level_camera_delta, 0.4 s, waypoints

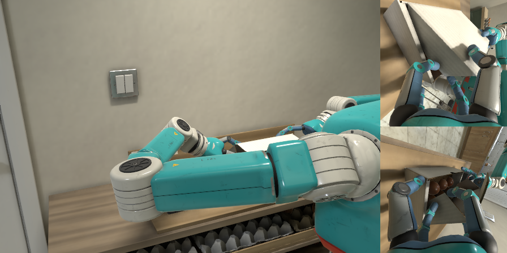R 306 407 971, -77 56 -32, -64 -70 32, 104, tips 0 -53 123, 18 0 123, 0 64 123, -26 0 125. L 117 408 896, 77 56 32, 23 -70 68, 123, tips 0 64 123, 20 0 122, 0 -73 123, -18 0 123. Camera 1387, -1 31 95, 100 3 0

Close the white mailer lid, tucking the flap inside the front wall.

R502510498506495501483t500499500i500500500m500491502r501500500 L500508498506504504502t500502502i498500501m500500500r501500499
